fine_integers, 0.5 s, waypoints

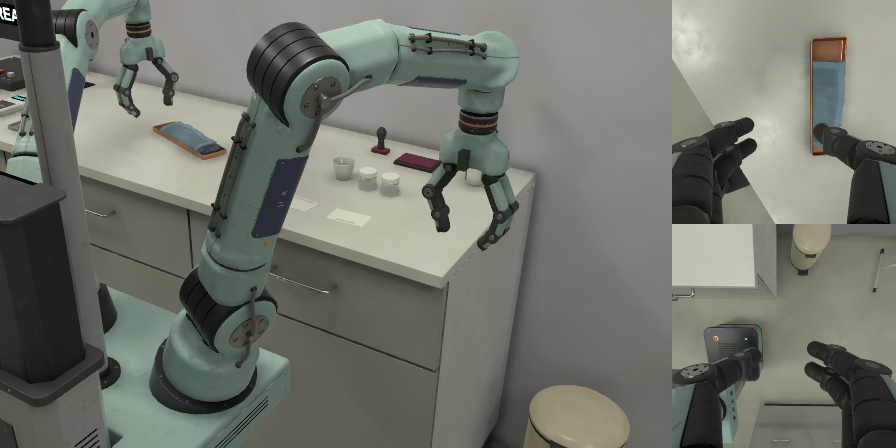R 385 -475 182, 0 0 -100, -5 -100 0, 58, tips 0 -41 177, 15 39 178, -15 39 178. L 665 500 138, 5 -2 -100, 94 -32 6, 76, tips 0 50 177, 15 -49 178, -15 -49 178. Camera -684 -843 766, 77 44 -46, 51 -86 2
38461,-47489,18178,-31397,764,-47,5786,0,-4099,17659,1517,3946,17799,-1517,3927,17820,66507,50040,13758,25181,17994,501,7617,0,5012,17661,1517,-4853,17816,-1517,-4857,17807

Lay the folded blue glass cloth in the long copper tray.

done
